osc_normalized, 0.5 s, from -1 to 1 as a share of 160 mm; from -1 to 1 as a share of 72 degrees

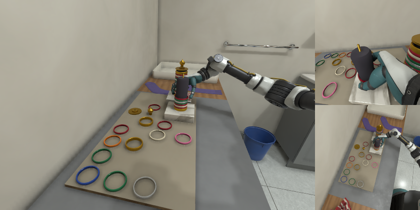R 550 -566 130, 27 69 -67, 95 -28 10, 76, tips 15 1 124, 24 92 126, 6 92 125, -9 41 66, -21 39 60. Base. Camera 577 180 438, 11 -88 -45, -99 -14 2

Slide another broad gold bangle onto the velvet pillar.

[-0.032, -0.087, 0.550, -0.005, 0.000, -0.049, -0.59, 0.000, 0.000, 0.000, 0.000, 0.000, 0.000, 0.000, 0.000, 0.000, 0.000, 0.000, 0.000, 0.000, 0.000, 0.000, 0.000, 0.000, 0.000]
